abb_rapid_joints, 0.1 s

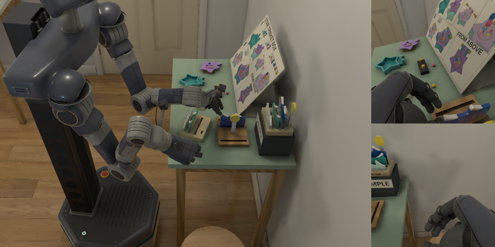R joints 2 28 19 127 23 -115 22, 441 -198 191, 13 52 -84, 96 -27 -2, 13, tips 15 33 125, 23 61 125, 7 61 125, -10 40 66, -22 39 60. L joints -36 38 2 83 -54 -115 115, 526 100 106, 49 6 -87, 12 -99 0, 13, tips 15 -33 124, 24 -61 126, 6 -61 125, -10 -40 66, -22 -39 59. Torso joints 539. Base. Camera 513 -965 1103, -8 70 -71, 99 13 1
T_ROB_R: MoveAbsJ [2.5,28.2,18.9,127.1,23.2,-115.2,22.2], vmax, fine, tool0;
T_ROB_R: g_MoveTo 13.3;
T_ROB_R: Set_thumb [14.8,32.5,124.8];
T_ROB_R: Set_index [23.3,61.1,125.4];
T_ROB_R: Set_middle [6.6,60.6,125.3];
T_ROB_R: Set_ring [-9.8,40.4,65.9];
T_ROB_R: Set_little [-21.6,38.8,59.6];
T_ROB_L: MoveAbsJ [-35.8,37.6,1.8,82.9,-53.7,-115.4,114.9], vmax, fine, tool0;
T_ROB_L: g_MoveTo 12.8;
T_ROB_L: Set_thumb [15.1,-33.0,124.3];
T_ROB_L: Set_index [23.5,-60.5,125.6];
T_ROB_L: Set_middle [6.1,-60.9,125.5];
T_ROB_L: Set_ring [-10.1,-40.0,66.1];
T_ROB_L: Set_little [-21.7,-39.4,59.2];
Set_torso [539.2];
Set_base [0.0,0.0,0.0];

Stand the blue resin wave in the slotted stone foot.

T_ROB_R: MoveAbsJ [2.5,28.1,18.9,127.1,23.2,-115.1,22.2], vmax, fine, tool0;
T_ROB_R: g_MoveTo 13.4;
T_ROB_R: Set_thumb [14.8,32.7,124.8];
T_ROB_R: Set_index [23.2,61.4,125.9];
T_ROB_R: Set_ring [-9.9,39.6,65.1];
T_ROB_R: Set_little [-21.4,38.9,59.7];
T_ROB_L: MoveAbsJ [-37.3,38.9,3.0,81.1,-54.7,-115.0,115.8], vmax, fine, tool0;
T_ROB_L: g_MoveTo 13.0;
T_ROB_L: Set_thumb [14.7,-32.4,124.5];
T_ROB_L: Set_index [23.5,-60.4,125.8];
T_ROB_L: Set_middle [6.0,-60.5,125.7];
T_ROB_L: Set_ring [-10.1,-40.2,66.2];
T_ROB_L: Set_little [-21.3,-39.0,59.2];
